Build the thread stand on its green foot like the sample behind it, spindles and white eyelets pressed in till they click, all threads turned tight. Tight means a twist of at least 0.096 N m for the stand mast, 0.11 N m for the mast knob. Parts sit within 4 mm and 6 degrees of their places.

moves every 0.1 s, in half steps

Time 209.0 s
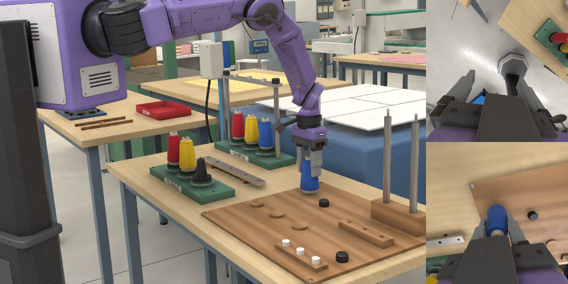C515 R558619614500600500548500412045e523505567 L380546689500600500581500441094e301507667

R421430523e487420493
R393428527e480414504
R379430532e471410516
R370436534e463414525
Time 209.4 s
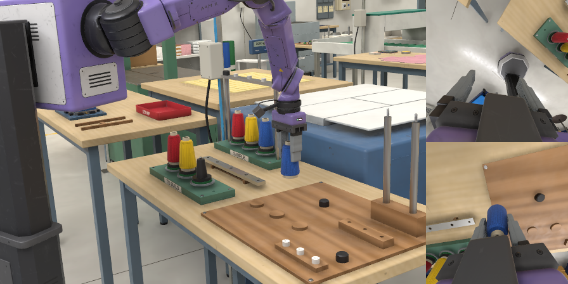C515 R543609619501600501548500412045e521493566 L380546689500600500581500441094e301507667

R366442535e458418531
R363446534
R363448534
R360452534
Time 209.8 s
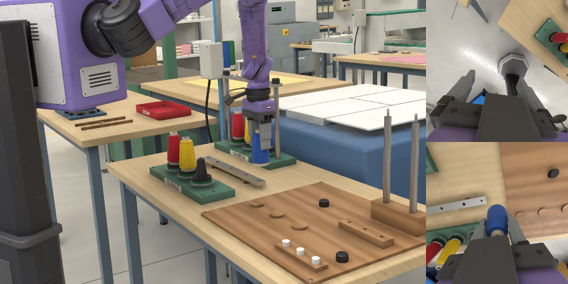C515 R523601624501600501548500412045e514481572 L380546689500600500581500441094e301507667

R358456535e438440548
R358460535
R358464535
R360472537
